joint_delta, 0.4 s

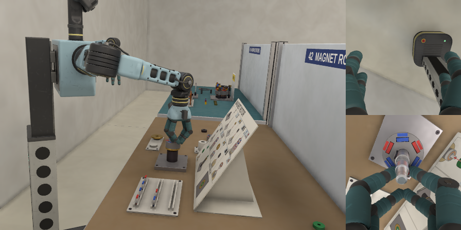R joints 59 101 -72 117 90 -77 18, 343 -454 963, 0 0 -100, 100 -2 0, 10, tips 19 -12 130, 19 14 131, -19 5 128, -19 -6 128. L joints 93 99 -79 136 -80 100 -52, 310 350 1076, 0 0 -100, 0 -100 0, 112, tips 19 66 131, 19 -66 131, -19 -66 131, -19 66 131. Torso joints 744. Base. Camera -156 -1408 1314, 43 87 -23, 90 -43 5

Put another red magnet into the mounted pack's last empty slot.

R500500500500500500500502t500498500i500502500m500502500r500498500 B500500500
